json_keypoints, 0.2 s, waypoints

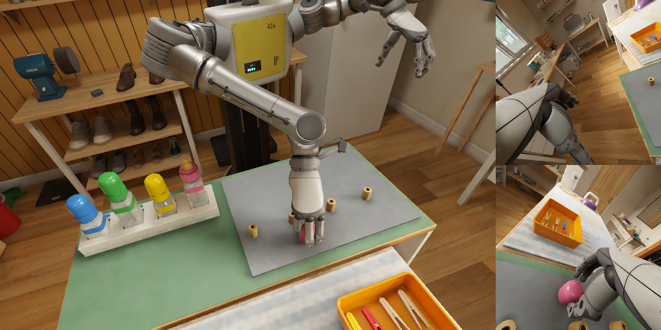R 754 -209 894, 0 0 -100, 87 -50 0, 50, tips 13 17 134, 26 84 135, 7 84 135, -11 43 71. L 530 243 1096, 0 0 -100, -96 -29 0, 104, tips 9 10 133, 25 -112 135, 7 -113 135, -11 -113 131. Base. Camera 1024 -445 1413, -70 26 -66, 42 90 -9
{"right": {"points": [753.5, -207.9, 1013.6, 723.2, -191.0, 893.4, 784.2, -226.0, 893.7], "thumb": [13.1, 17.3, 134.0], "index": [25.9, 83.7, 135.3], "middle": [6.8, 84.0, 135.2], "ring": [-10.6, 43.3, 71.0]}, "left": {"points": [530.0, 242.4, 1215.8, 471.0, 224.7, 1095.7, 589.4, 260.5, 1095.9], "thumb": [8.8, 9.9, 133.1], "index": [24.9, -112.5, 134.8], "middle": [6.5, -112.6, 135.3], "ring": [-11.4, -113.3, 131.3]}, "base": [0.0, 0.0, 0.000]}

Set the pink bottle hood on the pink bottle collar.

{"right": {"points": [753.4, -207.5, 996.7, 729.5, -194.1, 876.6, 777.8, -221.8, 876.9], "thumb": [14.3, 24.7, 133.9], "index": [25.9, 77.9, 135.2], "middle": [6.9, 77.3, 135.3], "ring": [-10.6, 43.5, 70.7]}, "left": {"points": [530.1, 242.7, 1215.7, 471.2, 225.0, 1095.5, 589.6, 260.8, 1095.9]}, "base": [0.0, 0.1, 0.000]}
